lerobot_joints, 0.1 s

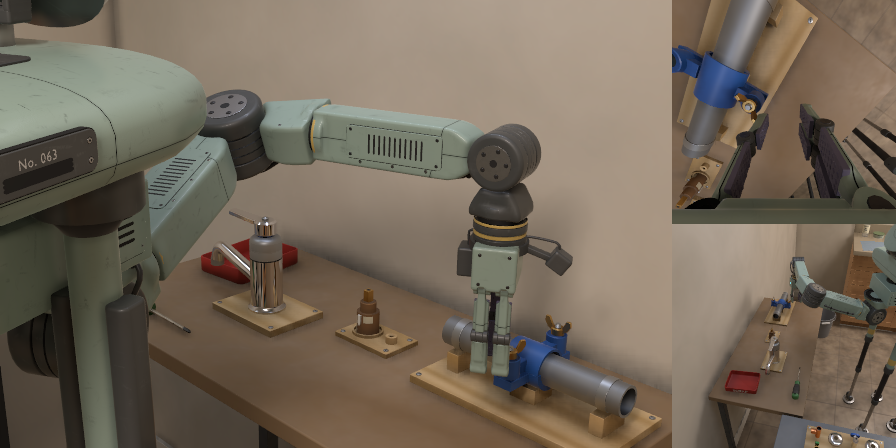R joints -9 111 85 103 68 90 -14, 568 -343 893, 0 0 -100, -99 -17 0, 39. Torso joints 577. Base. Camera -465 -631 1413, 85 42 -32, 44 -90 0
{"j1.pos": -9.2, "j2.pos": 110.9, "j3.pos": 85.2, "j4.pos": 102.7, "j5.pos": 68.5, "j6.pos": 89.8, "j7.pos": -14.2, "grip.pos": 33, "t1.pos": 576.7, "forward.pos": 0.0, "left.pos": 0.0, "turn_left.pos": 0.0}

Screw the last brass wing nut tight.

{"j1.pos": -9.8, "j2.pos": 110.9, "j3.pos": 86.1, "j4.pos": 100.3, "j5.pos": 68.4, "j6.pos": 90.2, "j7.pos": -15.3, "grip.pos": 33, "t1.pos": 576.7, "forward.pos": 0.0, "left.pos": 0.0, "turn_left.pos": 0.0}
